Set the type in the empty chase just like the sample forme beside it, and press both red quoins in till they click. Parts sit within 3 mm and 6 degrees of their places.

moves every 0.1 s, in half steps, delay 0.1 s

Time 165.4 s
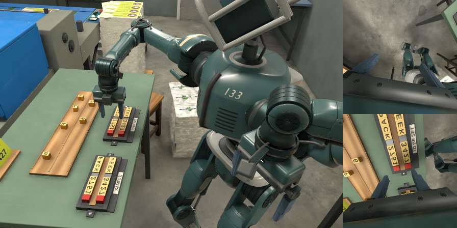C538 R449656449499600500600501494065e472597519 L546608328499600499450500587110e618559306

R549450519500500500526
R537466514
R524480510
hold
hold
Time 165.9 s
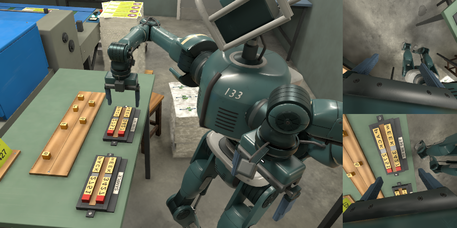C538 R459645453499600500600501494096e480598525 L547608328499600499450500587110e618559306

hold
R500500500
hold
hold
hold
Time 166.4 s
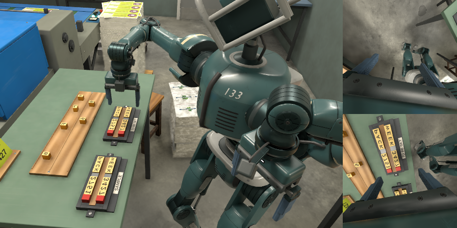C538 R459645453499600501600501494096e480598525 L547608328499600499450500587110e618559306

hold
hold
hold
hold
hold
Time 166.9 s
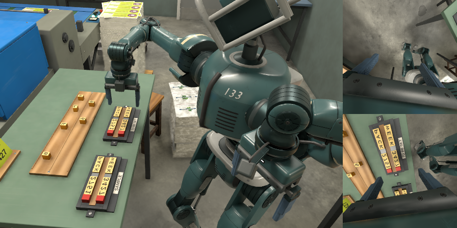C538 R459645453499600501600501494096e480598525 L547608328499600499450500587110e618559306

done
